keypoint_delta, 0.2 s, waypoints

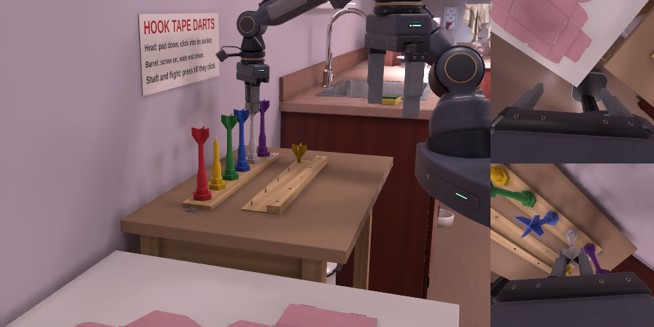R 18 259 1569, 0 100 0, -42 0 91, 21. L 208 127 814, 0 100 0, -18 0 98, 110. Camera 1266, 0 26 97, 100 0 0

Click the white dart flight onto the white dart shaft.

R500511500492500518509500480 L500500500
